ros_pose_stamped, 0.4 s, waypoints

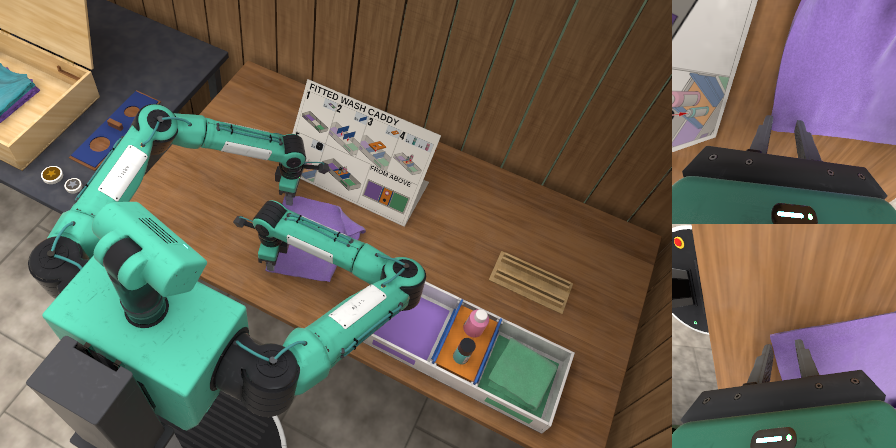R 471 -14 34, -1 0 -100, 96 29 -1, 33. L 689 51 32, 0 0 -100, -96 -28 0, 33. Base. Camera -264 -488 1562, 51 21 -84, 46 -89 6
right_pose: {position: {x: 0.4705, y: -0.0145, z: 0.0343}, orientation: {x: -0.596, y: -0.803, z: 0.002, w: 0.003}}
right_gripper: {position: 0.0330}
left_pose: {position: {x: 0.6894, y: 0.0505, z: 0.0321}, orientation: {x: -0.799, y: 0.601, z: 0.003, w: 0.001}}
left_gripper: {position: 0.0329}
base: {forward: 0.0000, left: 0.0000, turn_left: 0.000}

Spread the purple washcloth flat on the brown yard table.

right_pose: {position: {x: 0.4718, y: -0.0129, z: 0.0187}, orientation: {x: -0.597, y: -0.802, z: 0.002, w: 0.003}}
left_pose: {position: {x: 0.6895, y: 0.0503, z: 0.0191}, orientation: {x: -0.800, y: 0.599, z: 0.002, w: 0.001}}
base: {forward: -0.0001, left: 0.0000, turn_left: 0.000}
